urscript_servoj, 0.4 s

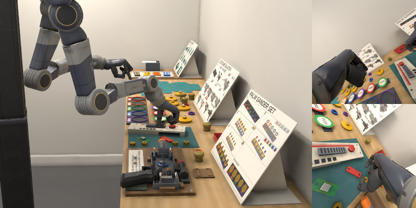R joints 1 17 -37 74 -3 -54 22, 506 -6 57, 0 -1 -100, 96 28 -1, 21, tips 16 21 106, 17 71 107, 6 44 74, -10 40 66, -21 39 59. L joints 26 -17 17 111 78 -61 -78, 415 284 220, 62 -17 -77, -74 21 -64, 0, tips 21 -44 80, 17 -47 124, 6 -44 74, -10 -40 66, -22 -39 59. Torso joints 797. Base. Camera -35 -1525 614, 30 92 -27, 95 -30 1
servoj([0.0249, 0.3041, -0.6515, 1.2973, -0.0535, -0.9390, 0.3889]) # right
rq_move(199) # right
set_thumb([0.016, 0.021, 0.106]) # right
set_index([0.017, 0.071, 0.107]) # right
set_middle([0.006, 0.044, 0.074]) # right
set_ring([-0.010, 0.040, 0.066]) # right
set_little([-0.021, 0.039, 0.059]) # right
servoj([0.4620, -0.3048, 0.3051, 1.9349, 1.3593, -1.0587, -1.3582]) # left
rq_move(255) # left
set_thumb([0.021, -0.044, 0.080]) # left
set_index([0.017, -0.047, 0.124]) # left
set_middle([0.006, -0.044, 0.074]) # left
set_ring([-0.010, -0.040, 0.066]) # left
set_little([-0.022, -0.039, 0.059]) # left
set_torso([0.797])
set_base([0.000, 0.000, 0.0000])

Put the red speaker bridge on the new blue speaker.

servoj([-0.0199, 0.3459, -0.6625, 1.1130, -0.0220, -0.7779, 0.3839]) # right
rq_move(204) # right
set_thumb([0.016, 0.023, 0.106]) # right
set_middle([0.006, 0.044, 0.075]) # right
set_ring([-0.010, 0.040, 0.065]) # right
set_little([-0.022, 0.039, 0.058]) # right
servoj([0.4624, -0.3054, 0.3060, 1.9348, 1.3610, -1.0602, -1.3592]) # left
set_thumb([0.021, -0.044, 0.081]) # left
set_index([0.017, -0.048, 0.125]) # left
set_middle([0.006, -0.044, 0.075]) # left
set_little([-0.022, -0.039, 0.060]) # left
set_base([0.000, 0.000, -0.0003])
